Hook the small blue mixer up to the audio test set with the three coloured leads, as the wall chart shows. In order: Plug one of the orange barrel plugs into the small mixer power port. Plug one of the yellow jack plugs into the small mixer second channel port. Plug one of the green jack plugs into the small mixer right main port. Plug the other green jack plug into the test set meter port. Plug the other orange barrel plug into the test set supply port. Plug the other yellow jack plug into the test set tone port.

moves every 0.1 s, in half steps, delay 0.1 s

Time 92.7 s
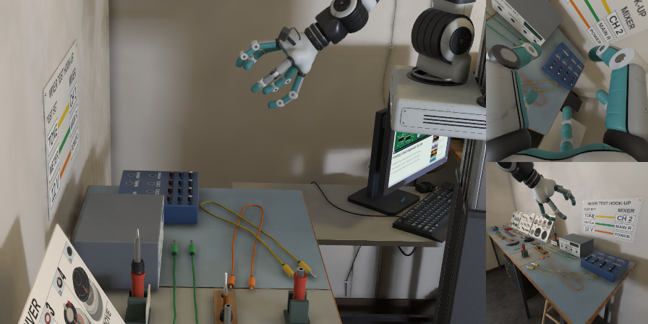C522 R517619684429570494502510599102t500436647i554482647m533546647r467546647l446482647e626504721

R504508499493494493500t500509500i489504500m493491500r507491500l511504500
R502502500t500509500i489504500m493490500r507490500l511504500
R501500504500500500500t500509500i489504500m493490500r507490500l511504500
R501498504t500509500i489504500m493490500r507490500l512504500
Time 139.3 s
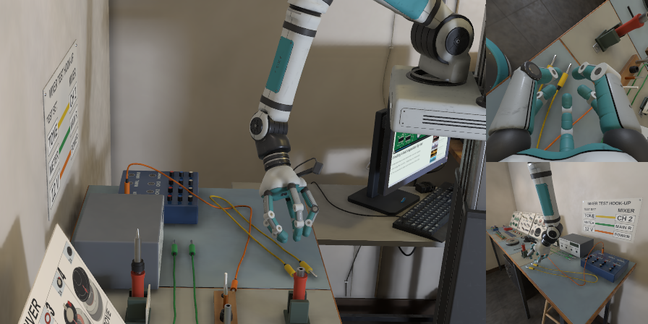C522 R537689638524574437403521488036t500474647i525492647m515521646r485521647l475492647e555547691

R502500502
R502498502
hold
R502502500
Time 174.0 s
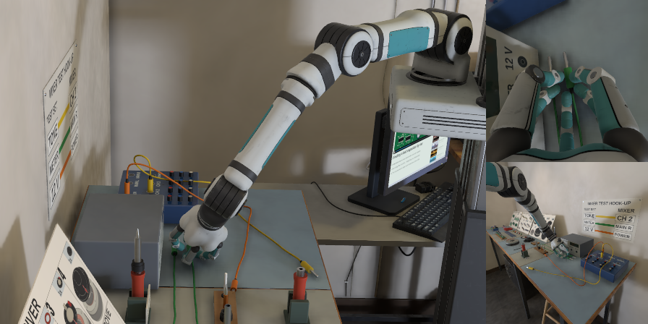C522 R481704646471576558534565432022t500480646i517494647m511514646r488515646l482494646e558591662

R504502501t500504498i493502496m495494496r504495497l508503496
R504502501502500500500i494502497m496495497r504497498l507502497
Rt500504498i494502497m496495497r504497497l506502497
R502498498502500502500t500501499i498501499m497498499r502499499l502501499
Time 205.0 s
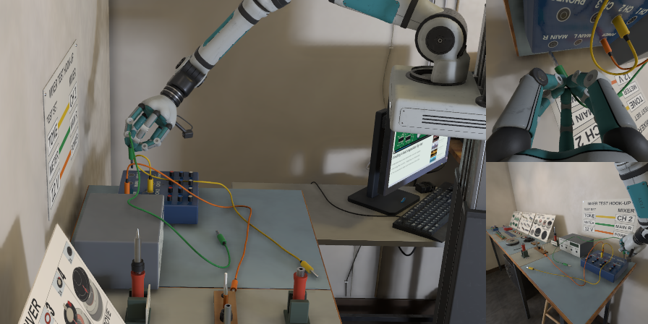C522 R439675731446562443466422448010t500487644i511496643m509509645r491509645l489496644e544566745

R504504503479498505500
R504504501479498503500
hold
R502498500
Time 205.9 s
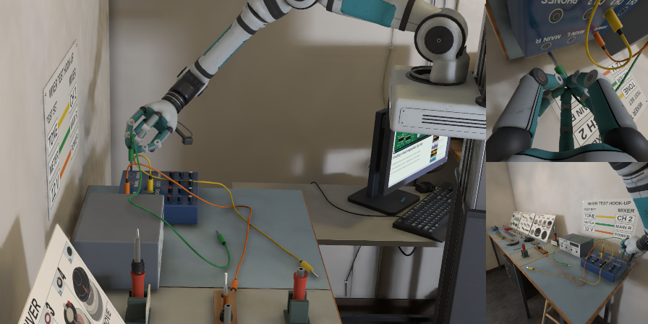C522 R439676731445552435468415459010t500487644i511496643m509509645r491509645l489496644e543573748

R502506502498500502500
R504506501498500502500
R504508501
R502508500
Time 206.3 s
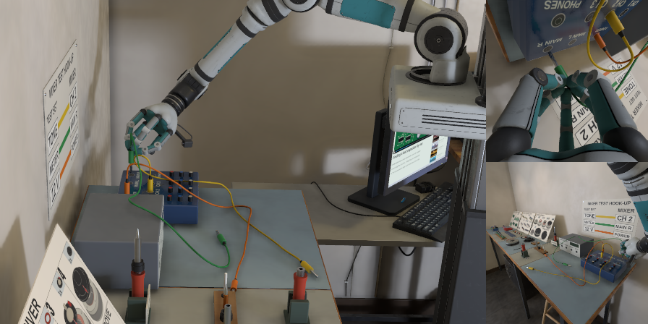C522 R439678731445551434468414460010t500487644i511496643m509509645r491509645l489496644e543575748

R502510500
R502508500
hold
hold
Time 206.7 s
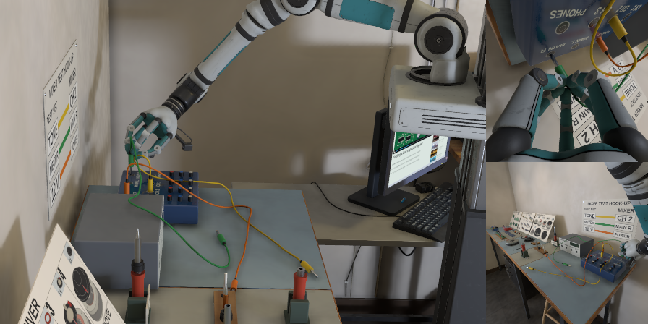C522 R439680731445551434468414460010t500487644i511496643m509509645r491509645l489496644e543576749

hold
R504506501
R504512501
R504514501
R504514503
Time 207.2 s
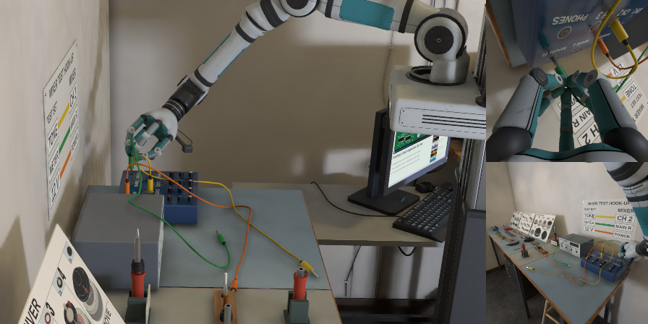C522 R439682731445551434468414460010t500487644i511496643m509509645r491509645l489496644e542578749

R504516501
R502512500
hold
hold
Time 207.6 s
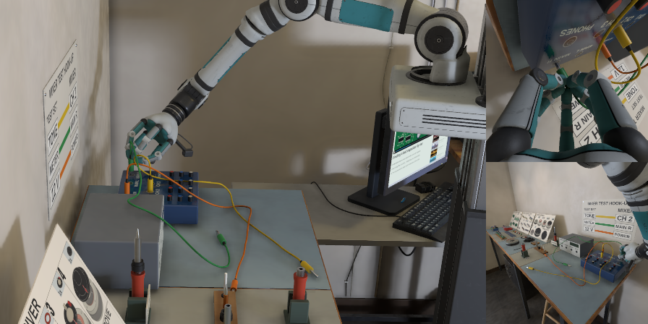C522 R439684731445551434469414460010t500487644i510496643m509510645r492510645l489496644e542580749

R502498500500500500500
hold
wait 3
Rt500500501i500500501m497498499r502498499l499500500
R502504498t500499501i502500501m498499499r502499499
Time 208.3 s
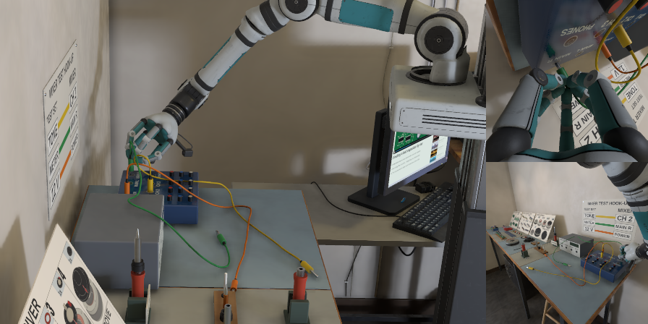C522 R439684731445551434469414460010t500486644i511496644m509510645r492510645l489496644e542580749

R503510496l499500501
R505514497500502498500t500501499i499501499m497497498r503497498l501501499
R505518497t500502499i497501498m496495497r504495497l503501499
R503520496
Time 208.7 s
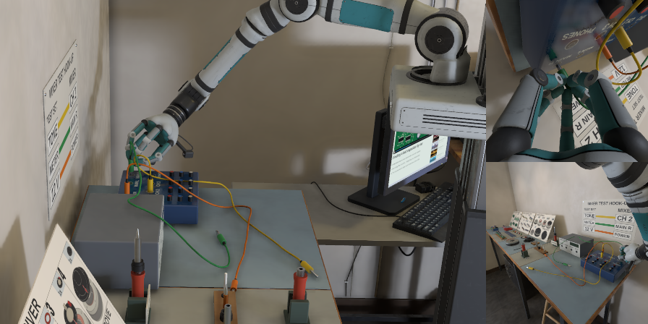C522 R440686731444551434468414460012t500487644i511496644m509512645r492512645l489496644e542581749

R503520496
R503520496t500499501i501499501m498497499r502497499l498499501
R503518494
R505516495
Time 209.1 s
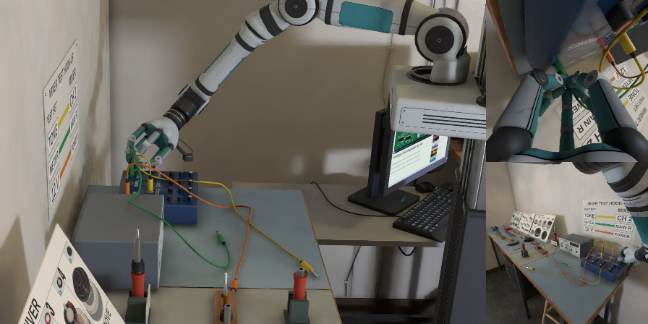C522 R440688731444551434468414461013t500486645i511496644m509512646r492512646l488496644e542583749

R503516494t500502499i498501499m496494497r504494497l503501499
hold
Rl503501498
hold
Rt500499501i501499501m498496499r502496498l498499501
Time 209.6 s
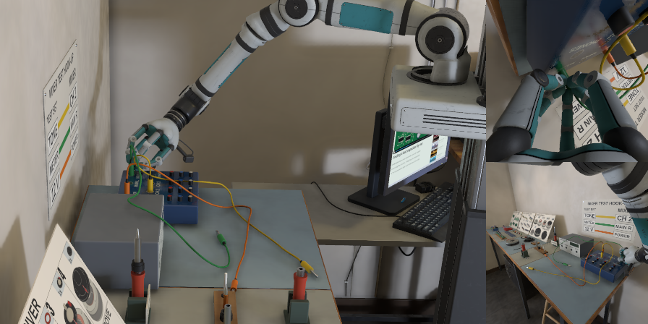C522 R440688731444550434469414461014t500486646i511497644m509514646r492513646l488496645e542584749

Rm498496498
hold
Rt500502498i498500498m496493496r504493496l502500498
Rt500502498
Rm496493497
Rt500499501i502499502m498496499r502496499l498499502
Ri502499502l498499502
hold
Rt500502499i497501499m496493497r504493497l503501499
Ri497501498r504493496l503501498
hold
hold
Rt500499500i502499501m498496498r502496498l498499501
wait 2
Rt500502500i498500499m496493497r504493497l502500499
hold
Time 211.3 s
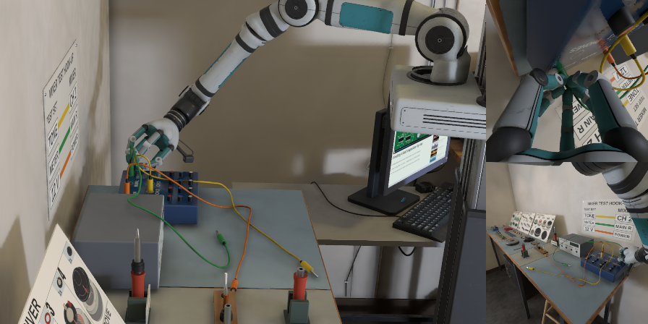C522 R440688731444550434469414461014t500487645i511497644m509514646r492513646l488497644e542584749

hold
Rt500501499
Rt500498500i501499501m498496498r502496498l499499501
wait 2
Rt500502499i498500499m496493497r504493497l502500499
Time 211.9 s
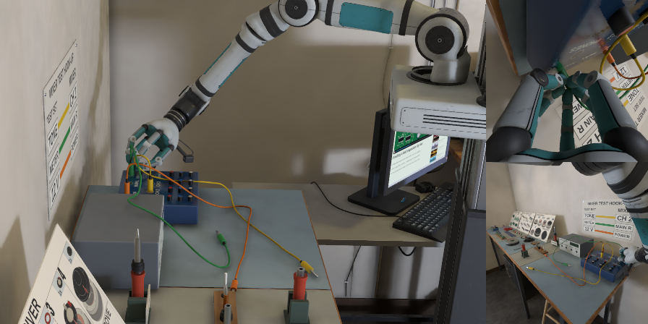C522 R440688731444550434469414461014t500487645i510497644m509513646r492513646l489497644e542584749

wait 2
Rt500501500i499500499m496494497r503494497l501500499
Rt500499501i502499501m498496499r502496499l498499501
hold
Rr502496498
Rt500502498i497501498m496493496r504493496l503501498
Ri497501498l503501498
hold
Rt500499501i502499501m498496498r502496498l498499501
R503514494
Rm498496499
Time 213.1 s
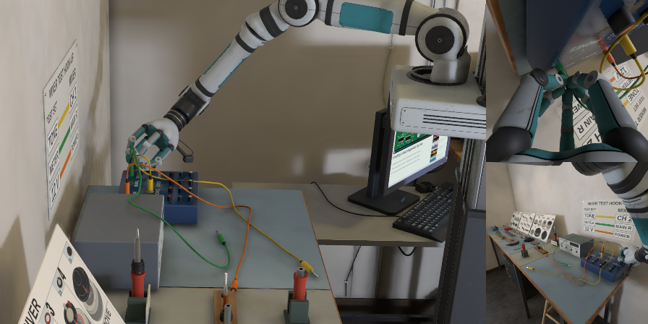C522 R440688731444550434469414461015t500486645i512497644m509514646r492513646l488496644e542584749

Rt500502499i497500499m496493497r504493497l503500499
hold
Rl503501499
Rt500499501i502499501m498495499r502495499l498499501
Ri502499501l498499501
Rr502496498
Rt500502499i498501499m496493496r504493496l502501499
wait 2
Ri498500499l502500499
hold
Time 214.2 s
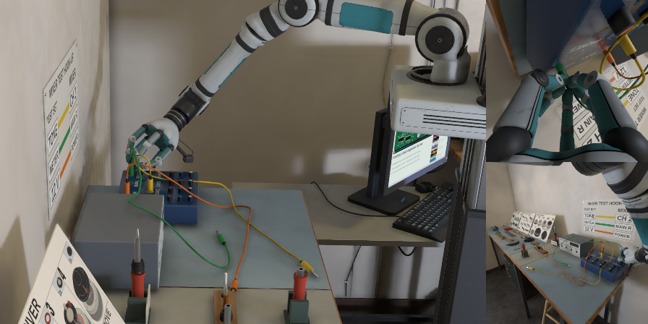C522 R440688732444550434469414461015t500486646i512497644m509514646r492514646l488497644e542584749

Rt500499501i502499501m498496499r502496499l498499501
Rl498499501
Rt500499500i501499500m497495498r503495498l499499500
Rt500502498i497500498m496493496r504493496l503500498
hold
Rt500502499i498500499l502500499
Rt500500501i501499501m497495498r503495498l499500501
Rt500499501i502499502m498496499r502496499l498499502
Ri502499501l498499501
Rt500501499i499500499m496494497r503494497l501500499
Ri497500498m496492496r504493496l503500498
Rt500502499
hold
Rt500499500i502499501m498496498r502496498l498499501
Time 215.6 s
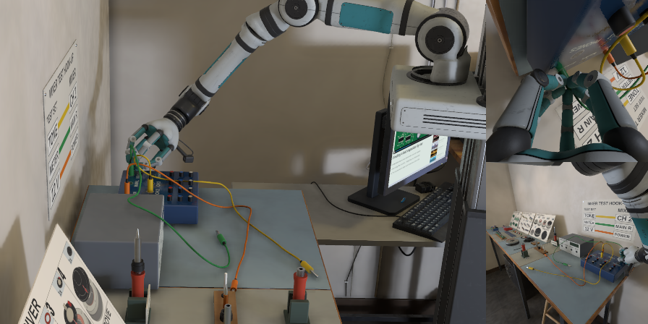C522 R440688731444550434469414461013t500487645i510497643m509513646r492513646l489497643e542584749

hold
hold
Rt500502499i498500499m496493497r504493497l502501499
Ri497501499l503501499
hold
hold
Rt500499501i502499501m498495498r502496498l498499501
hold
hold
Rt500502499i498500499m496493497r504493497l502500499
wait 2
Ri498500499
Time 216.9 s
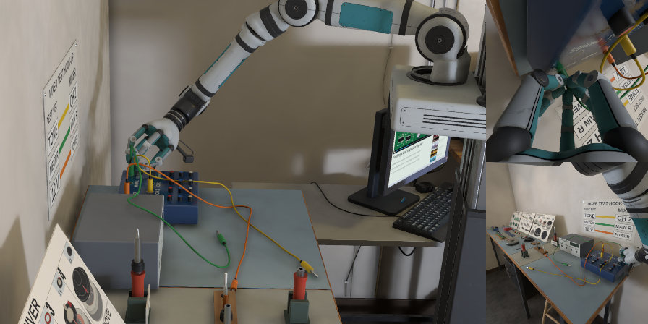C522 R440688731444550434469414461014t500487645i511497644m509514646r491513646l489496644e542584749

Rt500499500i501499501m498495498r502496498l498499501
hold
hold
Rt500502500i498500499m496493497r504493497l503500499
Rt500502499
hold
Rt500499500i501499500m498495498r502496498l499499500
Rl498499501
Ri501499501
Rt500501499i499500499m496493497r504494497l501500499
Rt500502499i497501499r504493497l503501499
hold
hold
Rt500499501i502499501m498495498r502496498l498499501
hold
hold
Rt500502499i498500499m496493497r504493497l502500499
Rl503501498
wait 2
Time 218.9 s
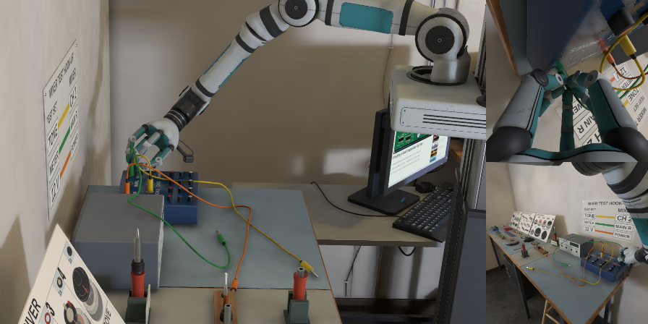C522 R440688731444550434469414461014t500487645i511497644m509513646r491513646l489497644e542584749

Rt500499501i501499501m498496498r502496498l498499501
hold
hold
Rt500502499i498501499m496493497r504493497l503500499
Ri497501498
hold
Rt500501499
Rt500499500i502499501m498495498r502496498l498499501
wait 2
Rt500501499i498500499m496494497r504494497l501500499
Rt500502499m496493497r504493497l503501499
hold
Ri498500499
Rt500499501i501499501m498495498r502496498l498499501
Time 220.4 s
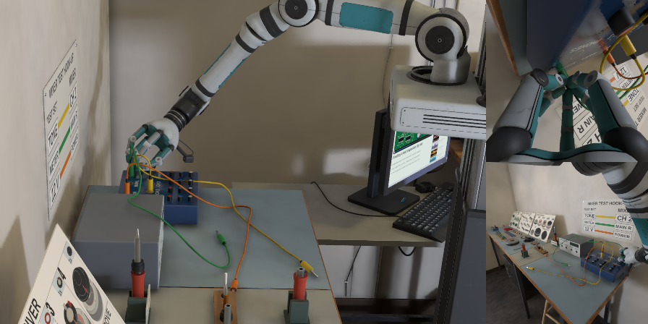C522 R440688731444550434469414461014t500487645i511497644m509513646r491513646l489497644e542584749

hold
hold
Rt500502499i498500499m496493497r504493497l502500499
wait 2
Rl502500499
Rt500499500i502499500m498496498r502496498l498499500
hold
Ri501499501
Rt500502499i497501499m496493496r504493496l502500499
Ri497501499l503501499
hold
Ri499500500m496494498r503494498l501500500
Rt500499501i502499501m498496499r502496499l498499501
hold
Ri501499500m498495498r503495498l499499500
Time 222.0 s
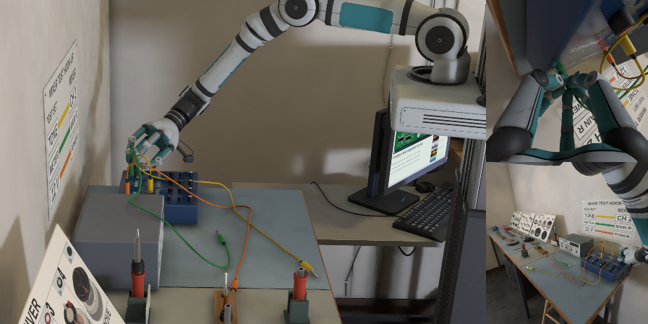C522 R440688732444550434469414461014t500487645i511497644m509514646r492513646l489496644e542584749

Rt500502499i497500499m496492497r504493497l503500499
Rm496492496r504493496
hold
Rt500500499i499500500m496494497r504494497l501500500
Rt500499500i502499500m498496498r502496498l498499501
hold
Ri501499500
Rt500502499i498500499m496493497r504493497l502501499
Ri497501499
hold
Rt500501500i499500500l501500499
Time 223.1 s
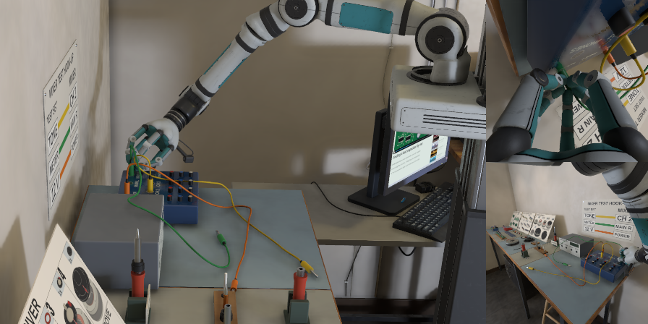C522 R440688731444550434469414461014t500487645i511497644m509513646r491513646l489497644e542584749

Rt500499501i502499501m498495498r502496498l498499501
hold
Ri501499500r502495498l499499500
Rt500502499i497500499m496493497r504493497l503500499
hold
hold
Rt500499500i502499500m498495498r502496498l498499500
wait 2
Rt500501499i498500499m496494497r504494497l502500499
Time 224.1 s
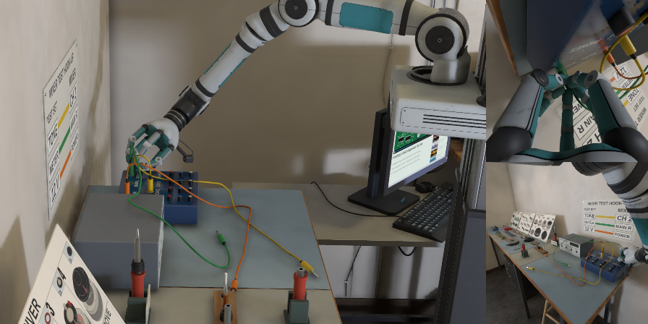C522 R440688731444550434469414461014t500487644i511497643m509514646r491513646l489496643e542584749

Rt500502499i497501499m496493496r504493496l503501499
hold
Rm496493497r504493497
Rt500499501i502499501m498496499r502496499l498499501
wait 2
Rt500502499i498500499m496493496r504493496l503500499
Rm496492496
Rl503501499
hold
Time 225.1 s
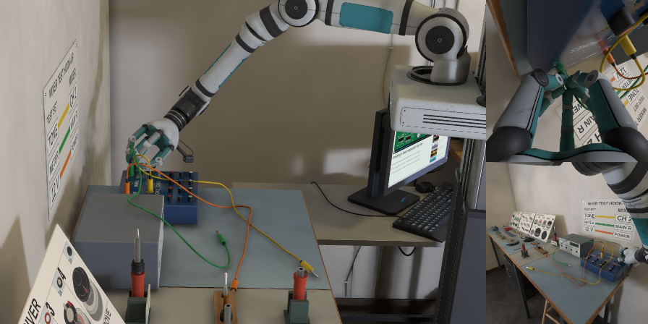C522 R440688731444550434469414461013t500487645i511497643m509513646r491513646l490497643e542584749

Rt500499500i501499501m498496498r502496498l498499501
Rm498496499
hold
Rt500501499i499500499m496493497r504494497l501500499
Rt500502499i498501499r504493497l503501499
hold
hold
Rt500499501i502499501m498495498r502495498l498499501
hold
hold
Rt500502499i497500499m496493497r504493497l502500499
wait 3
Rt500499500i502499500m498496498r502496498l499499500
Ri502499500
Ri502499500
Rt500501499i499500499m496493497r504494497l501500499
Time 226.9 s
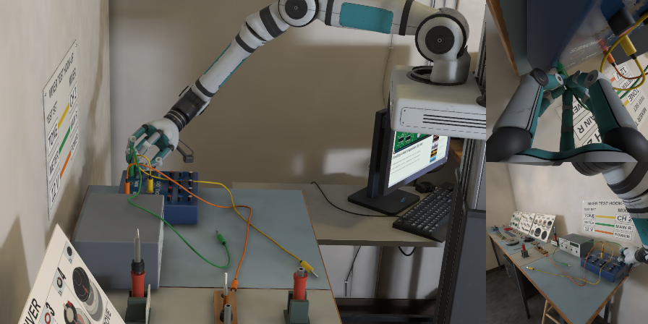C522 R440688731444550434469414461014t500487644i511497643m509514646r491513646l489497643e542584749

Rt500502499i497501499r504493497l502501499
hold
hold
Rt500499501i502499501m498495498r502496498l499499501
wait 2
Rt500502499i498500499m496493497r504493497l502500499
hold
R503510494
R501506494
R501500494t500499500i499500500m497494497r503494497l500499500
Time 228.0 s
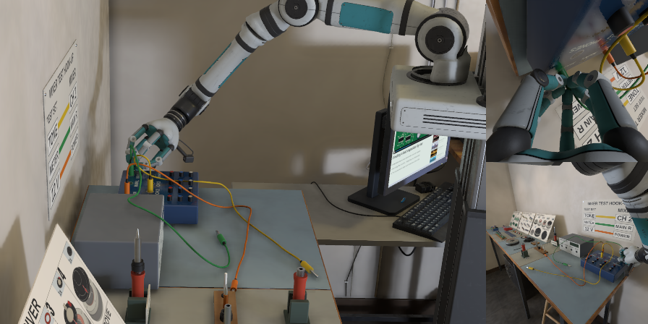C522 R440688731444550434468414461012t500487644i511497643m509513646r491512646l489497643e542583749

R501498494t500498501i502499502m499498499r501498499l498499502
R503496496t500493502i508497503m503504501r497504501l492497503
R504496499t500493502i509497503m504506502r497506502l492498503
R508494503m504507502r497507502l493498502
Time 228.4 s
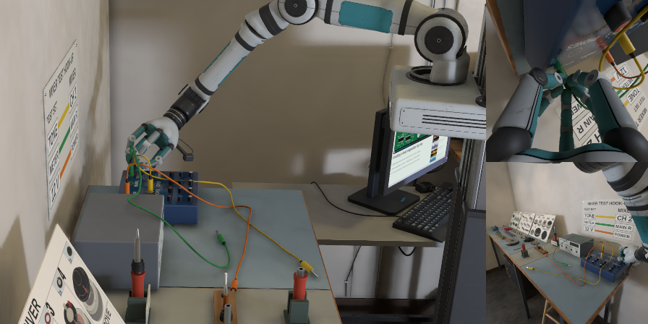C522 R440688731444551435468414460019t500482646i516495646m510514646r489513646l484495646e542582749

R513490510t500494501i507498501m504507501r495509501l493498501
R520466513500498498500t500494500i506498500m504505500r495508500l493498500
R525432510501496496500r497504500
R535408495508488487500i503499500
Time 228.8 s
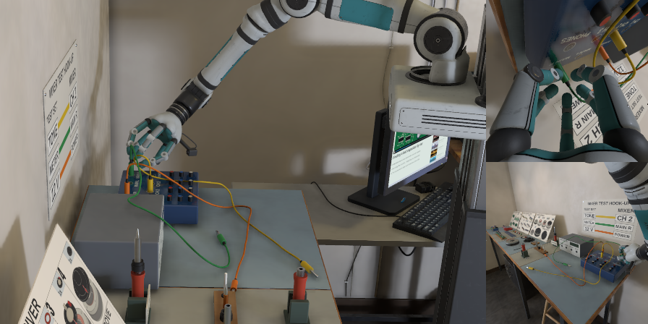C522 R443680733446552434467415459035t500475647i523493646m515520647r484521647l477493647e544573750

R548400479516478476500
R557412460523472467500
R559434446530470464500
R556458438536470463500
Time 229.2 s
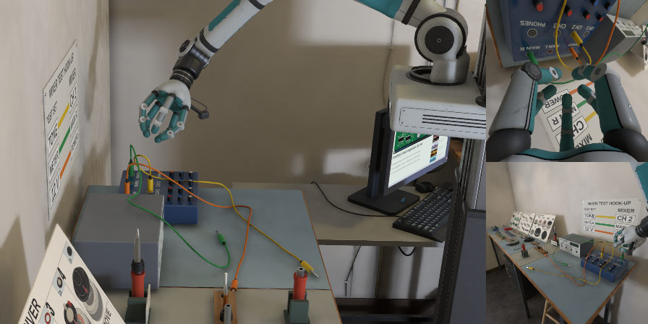C522 R456662725472572437460431440036t500474647i524492647m515521647r484521647l475492647e549553743

R555476436540470464500
R553488435543472468500
R551498433547474473500
R549504431550474477500
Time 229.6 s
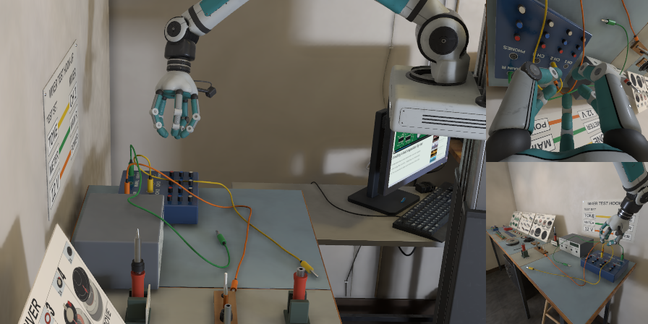C522 R468660712502592461462465415036t500474647i524492647m515521647r484521647l475492647e551545728

R547510430553474482500
R547516430552474488500
R550520429554474492500
R550524429553474496500
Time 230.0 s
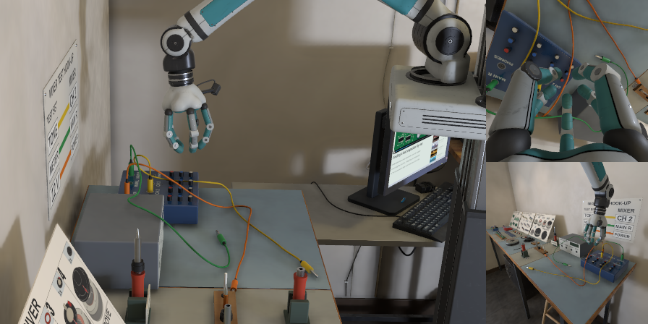C522 R480664695516598508481511402036t500474647i524492647m515521647r484521647l475492647e552544709

R550528429552472502500
R550532429550470506500
R550536429547468509500
R552542429545464513500
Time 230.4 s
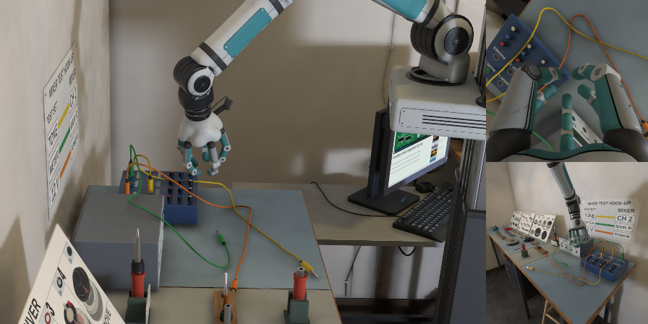C522 R489671682507590542499542409036t500474647i524492647m515521647r484521647l475492647e555548688

R552546427542462517500
R549548431534466515500
R546548436523472510500
R539546447514478504500
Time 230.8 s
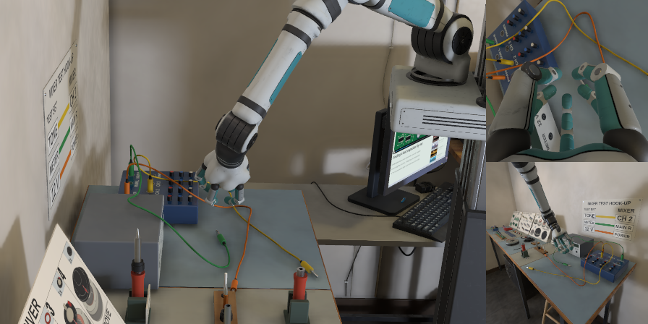C522 R499681667485576563515565425036t500474647i524492647m515521647r484521647l475492647e561557670

R529542460506486499500
R520532475503492496500
R512524488
R507514495
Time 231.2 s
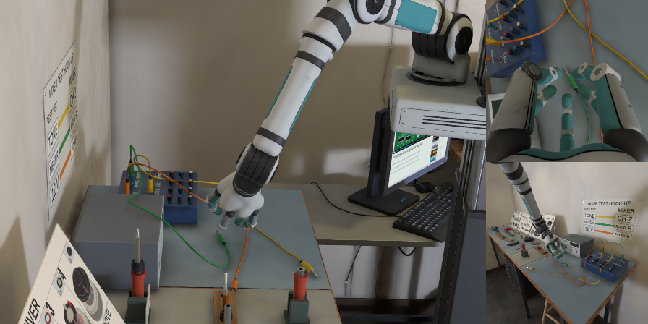C522 R503689660481574565521567429036t500474647i524492647m515521647r484521647l475492647e563564664

hold
hold
R502498502
R500504502
R495512503498500500500
